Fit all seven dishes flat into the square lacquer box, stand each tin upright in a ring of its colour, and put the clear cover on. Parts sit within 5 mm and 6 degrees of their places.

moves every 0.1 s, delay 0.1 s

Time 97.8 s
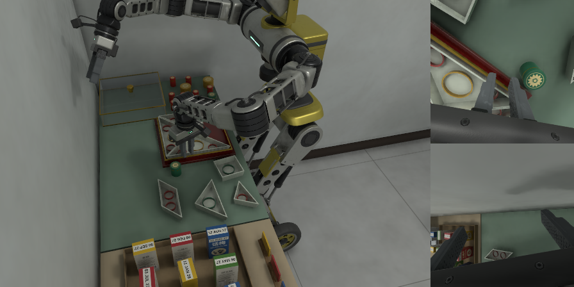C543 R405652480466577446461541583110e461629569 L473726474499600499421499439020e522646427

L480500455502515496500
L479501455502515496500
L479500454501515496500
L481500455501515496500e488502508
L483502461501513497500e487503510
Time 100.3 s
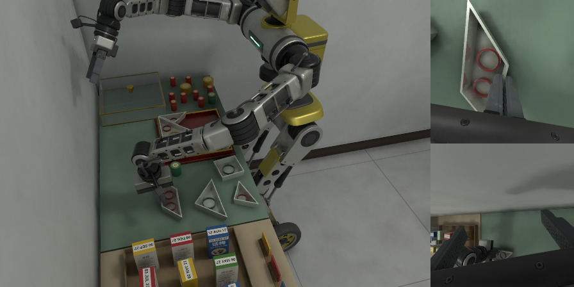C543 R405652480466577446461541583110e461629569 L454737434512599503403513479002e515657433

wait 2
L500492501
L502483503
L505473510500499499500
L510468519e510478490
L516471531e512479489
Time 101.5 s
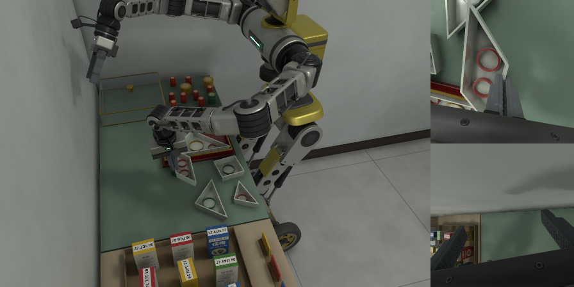C543 R405652480466577446461540583110e461629569 L467721458513599502403513479002e522646427

L525500549501499500500
L524500548
L524500549
L524500549
L524500549e480498519
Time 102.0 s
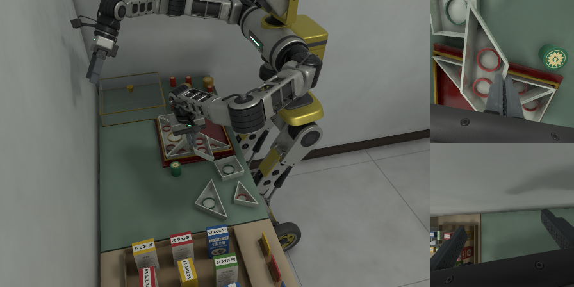C543 R405652480466577446461540583110e461629569 L480721485512599503403513478002e517645431

L523501547
L521505541
L517509534500499500500
L511511521
L505510510
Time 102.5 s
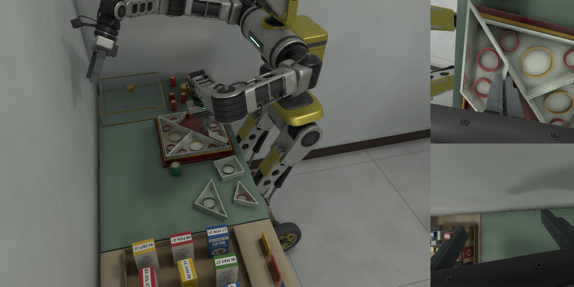C543 R405652480466577446461541583110e461629569 L492724509512599503403513477002e507646442

L502506503
hold
hold
hold
L500506500
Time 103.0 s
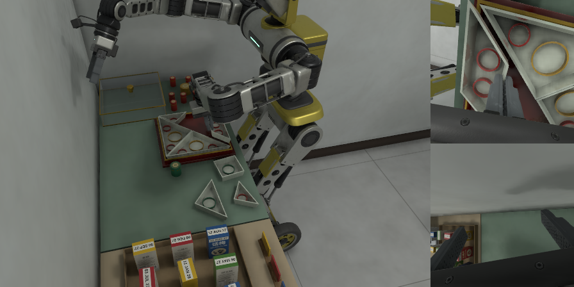C543 R405652480466577446461541583110e461629569 L494727511512599503404513477002e505648444

L499512500500501499500
L500514500
L500513500
L500510500
L500507500
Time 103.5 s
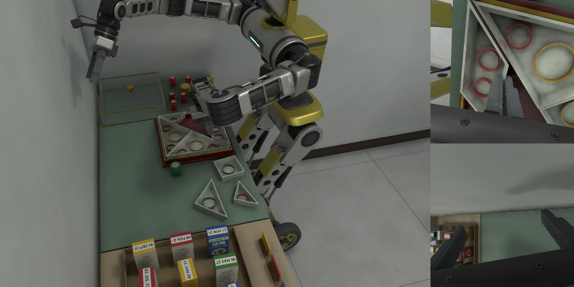C543 R405652480466577446461541583110e461629569 L494733511513599503403514478002e505652445

L500505500
L500503500500500500512
hold
hold
hold
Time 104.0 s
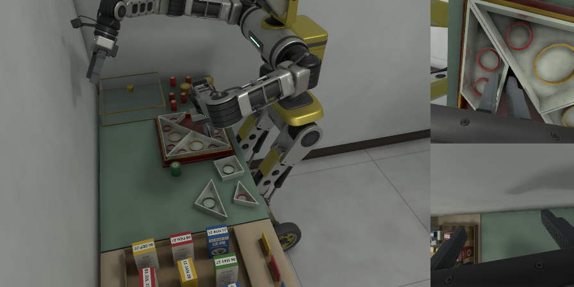C543 R405652480466577446461541583110e461629569 L494735511513599503403513478014e504653445

L500498500
L500492500
L501486498
L502482492500501500500e505485492
L504482484500503500506
L510489470500506500500
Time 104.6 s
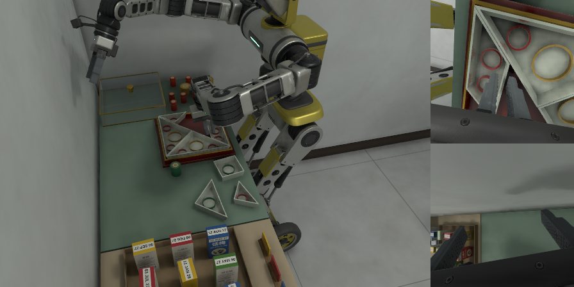C543 R405652480466577446461541583110e461629569 L494729510513599503403513478014e506649443

L514496457500508500500
L515500450500509500500
L516502449500510500500
L516503449500510499500e544494470
L516504448500510499500
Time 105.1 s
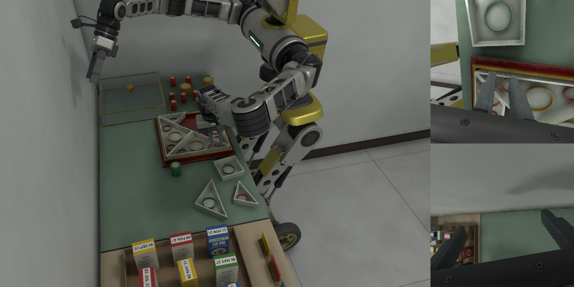C543 R405652480466577446461541583110e461629569 L501727487513599501401513493020e524646426

L516504448500511500500
L516503449499511500500
L515503449499510500500
L515503450500510500500e550508491
L514503455499509500500
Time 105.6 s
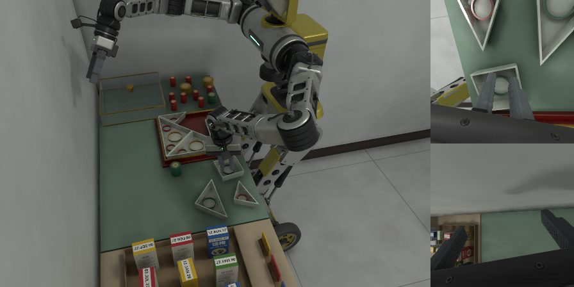C543 R405652480466577446461541583110e461629569 L510728458513599499402513513020e551645414

L512502462499507500500
L508501473499505500500
L505501484500503500500
L502500493
L500500498
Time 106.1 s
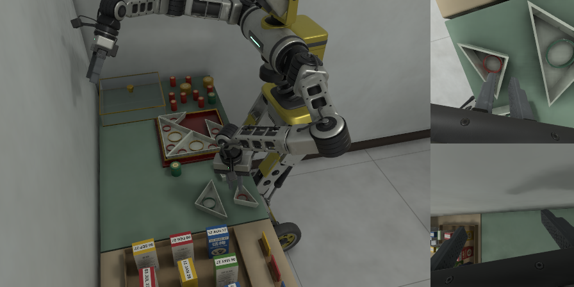C543 R406652480466577446461541583110e461629569 L515730440513599497404513524020e568648413

hold
hold
L500508500499501500500
L500515500
L500517501
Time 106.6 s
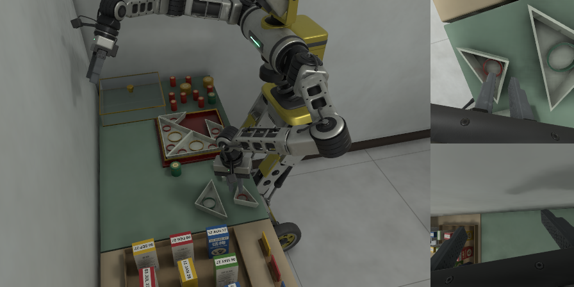C543 R406652480466577446461541583110e461629569 L515732440513599496404513525020e568648413

L501515501
L501509500e499505501
L500504500e500506501
Le500502500
L500501500
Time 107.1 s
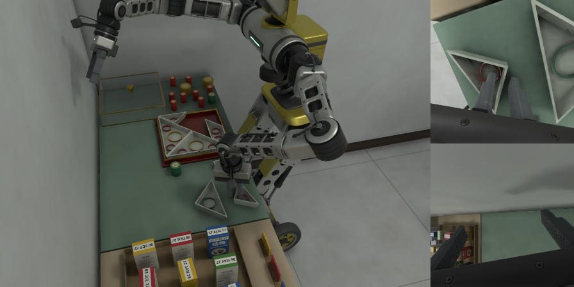C543 R406652480466577446461541583110e461629569 L516737440513599496404514525020e566651413

hold
L500500500500500500480
hold
hold
hold
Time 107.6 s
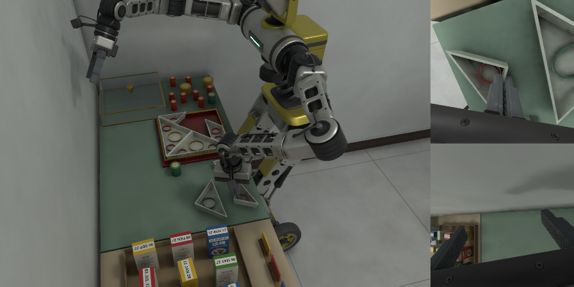C543 R405652480466577446461541583110e461629569 L515738440513599496404513525002e566651413

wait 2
L500492501
L499483503
L495475511501501500500
L491470521501502500500
L485475534500504500500
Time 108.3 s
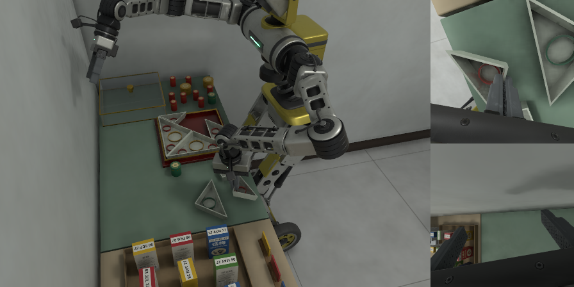C543 R406652480466577446461541583110e461629569 L514729443512599497404513526002e567649412

L481484544500505499500
L479493548500505499500e445492508
L479498549500505500500
L479499549500505500500
L479500550501505500500
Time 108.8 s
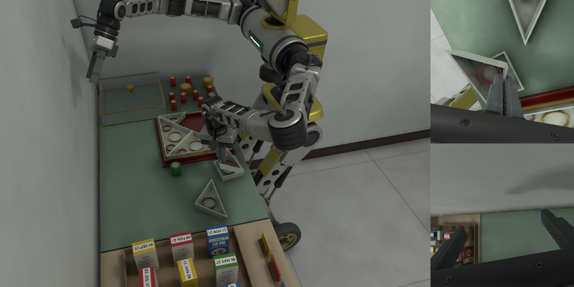C543 R405652480466577446461540583110e461629569 L504723468513599495407514535002e543646416

L478500550501506501500
L478500549501506501500
L479500549500505500500e454502537
L478500549500505500500e458501540
L478500550501505500500e463503542
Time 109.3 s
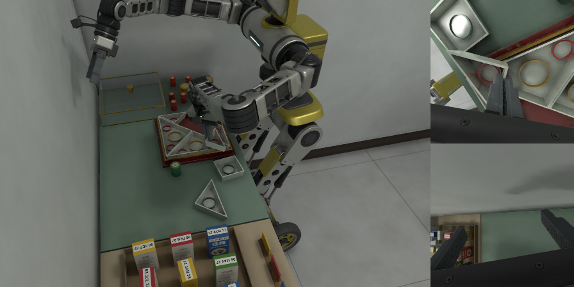C543 R405652480466577446461540583110e461629569 L492723495512599493411514544002e514648433

L479500549501505500500
L482502543500505501500
L485505535500504501500
L490507522
L495508511501501500500
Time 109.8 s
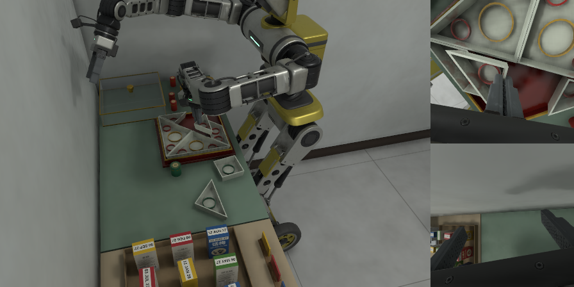C543 R405652480466577446461541583110e461629569 L482725519512599493415514552002e498651456

L498506503
hold
hold
hold
L499506500499500501500
L499512500
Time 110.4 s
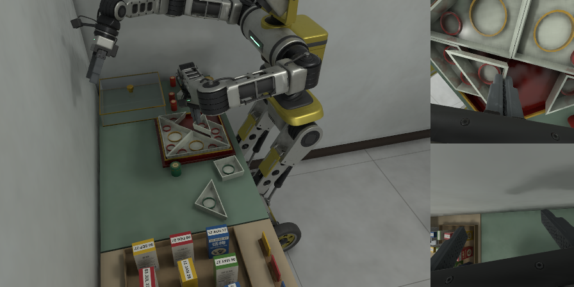C543 R405652480466577446461541583110e461629569 L481726520512599494416513552002e497653458

L500515500499500501500
L500514499
L500510500
L500507500
L500505500
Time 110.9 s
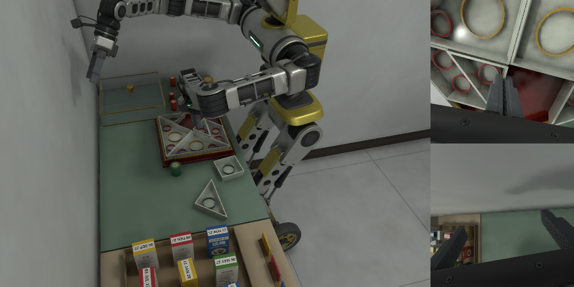C543 R405652480466577446461541583110e461629569 L481733520510599492416513552002e497656460

L500503500500500500512
hold
hold
hold
L500498500
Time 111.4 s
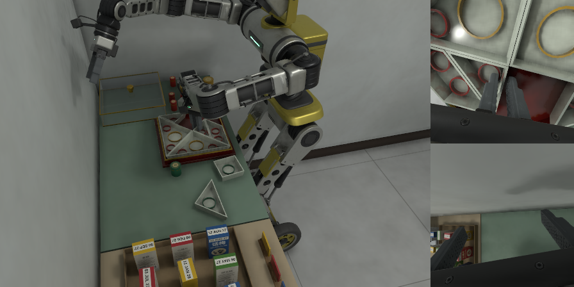C543 R405652480466577446461541583110e461629569 L481735520510599492416513552014e497657460

L500493500
L500488499500501500500
L503485495500503500500e501487495
L508484488500505500506
L514488478500509500500
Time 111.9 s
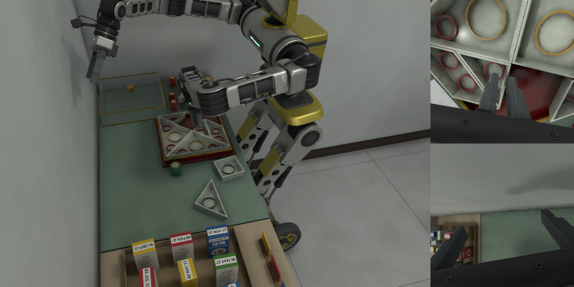C543 R405652480466577446461541583110e461629569 L482729519510599492417512555014e497654458

L519494470500513499500
L521499465500516499500
L522501464500517500500
L523502464500517500500
L523502463500516499500e526491470
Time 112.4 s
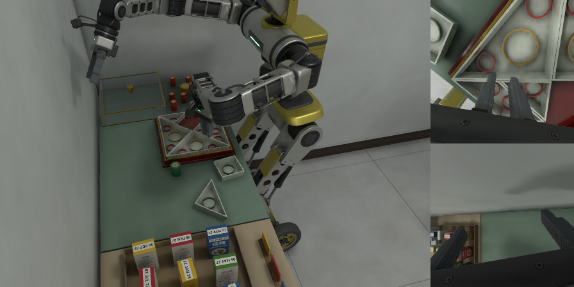C543 R405652480466577446461541583110e461629569 L493727501507599490435512575020e506649443

L523501463500516499500
L522501465499516499500
L519502470499514500500
L515503476500511500500
L510504484500507499500
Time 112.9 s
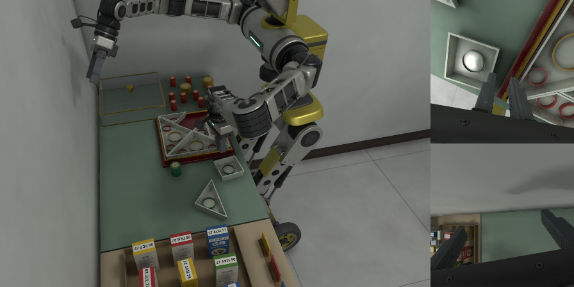C543 R405652480466577446461541583110e461629569 L504728483504599488459513591020e522646427

L506505491499504499500
hold
L501501499500500500500
hold
hold
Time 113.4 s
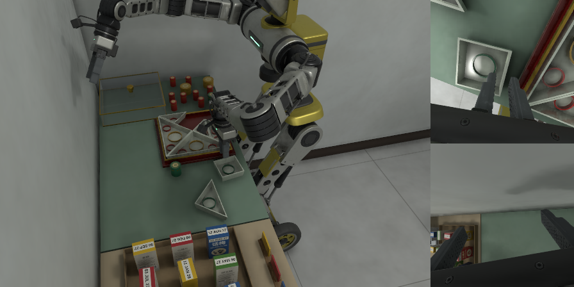C543 R405652480466577446461541583110e461629569 L507730479504599488465513593020e527646424

L499508500
L499515500
L500516500
L500514500
L501510500
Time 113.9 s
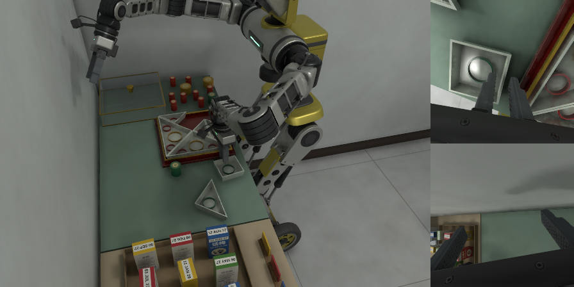C543 R405652480466577446461541583110e461629569 L506735479505599488464513593020e526649424

L500505500
hold
hold
L500500500500500500480
hold
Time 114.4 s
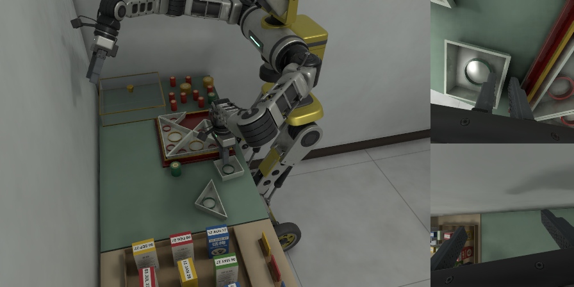C543 R405652480466577446461541583110e461629569 L506737479504599488464513592020e525651425

hold
hold
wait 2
L501492501
L500483502
L496473509500503500500
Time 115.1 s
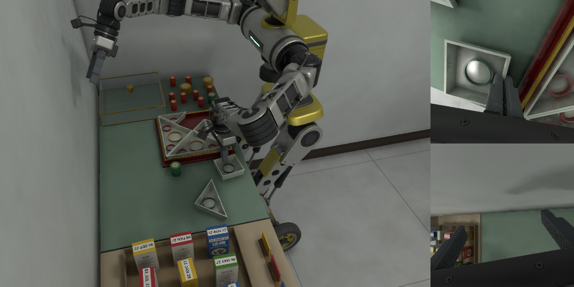C543 R405652480466577446461541583110e461629569 L507735479504599488464513593002e525650425

L491467518500508499500
L485472529500513499500e473480520
L481481537500517500500
L480491541500519500500
L480497541500519500500
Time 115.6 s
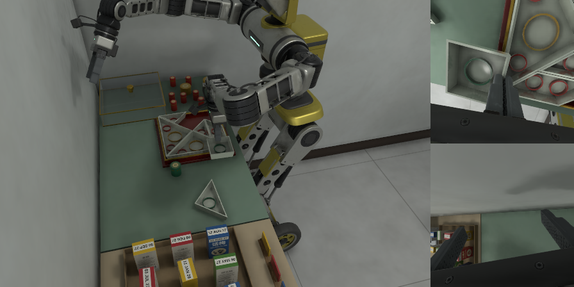C543 R405652480466577446461541583110e461629569 L499722494502599487486513598002e515642433

L479499541501519500500
L479500541501519500500
L479500541500519501500
L479500542500519501500
L480500542500518500500
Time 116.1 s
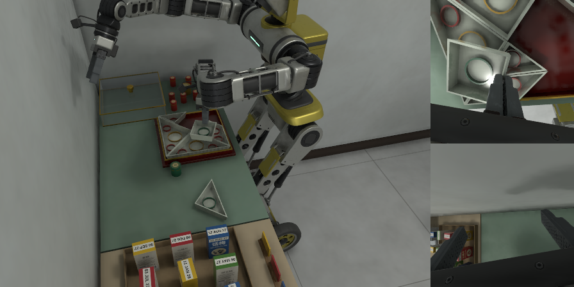C543 R405652480466577446461540583110e461629569 L488721517497599487522513597002e499644454

L480501541501518500500e487501537
L482504536501517501500
L485508530500514501500
L490510519500509500500
L495511509500504500500
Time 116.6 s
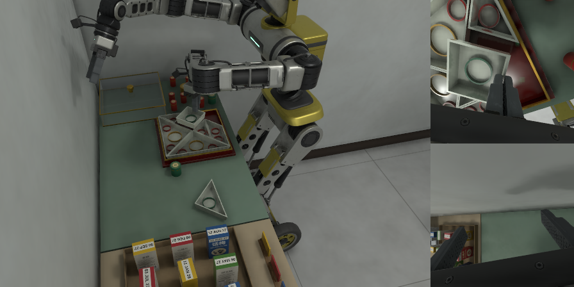C543 R405652480466577446461541583110e461630569 L479724536494599488550513585002e493646474

L498507503
hold
hold
hold
L500496500499501503500
L501495502498502505500
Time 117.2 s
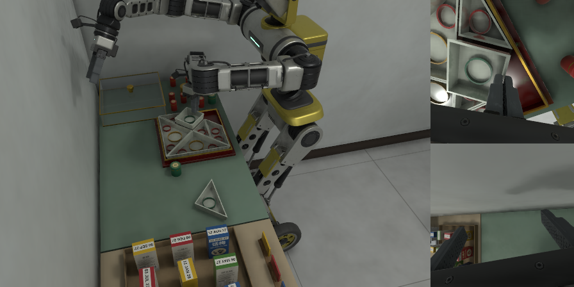C543 R405652480466577446461541583110e461630569 L478727538494599489552513584002e492648477

L501502502
L500510500
L500513500
L500513500500500501500
L500510500
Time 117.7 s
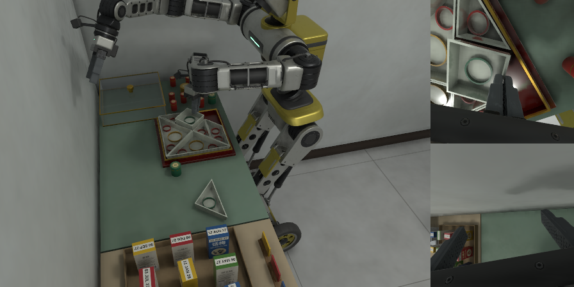C543 R405652480466577446461541583110e461630569 L478729538489599487553517583002e492649478

L500507500
L500505500
hold
hold
L500501500500500500512
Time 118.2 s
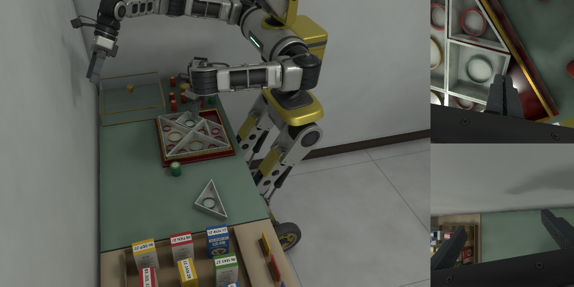C543 R405652480466577446461541583110e461630569 L478733538488598487553517583002e492651479

hold
hold
hold
L500498500
L500493499
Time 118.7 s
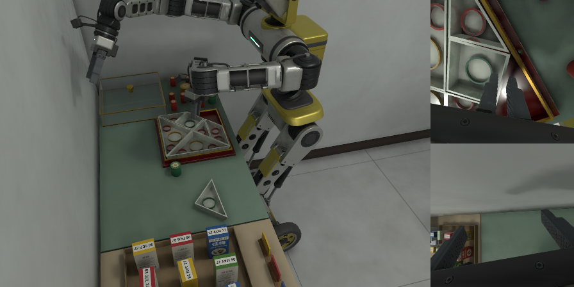C543 R405652480466577446461541583110e461630569 L478733538488598487553517583014e492651479

L500487497500498500500
L501486488500494500500
L502488477500489499500
L503493467500485499500
L504498463501483500506e508493469
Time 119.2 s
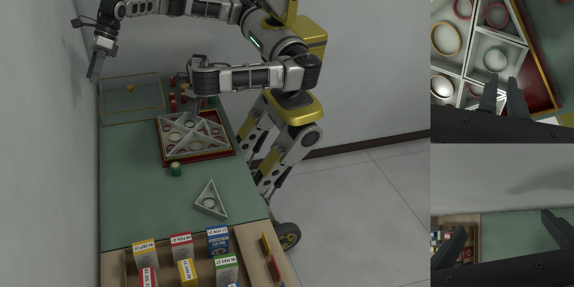C543 R405652480466577446461541583110e461630569 L479727531491599486542517589014e493648473

L504501461501482500500
L503501461500482499500
L504502460500482499500
L504501460500482499500
L504501461500482499500
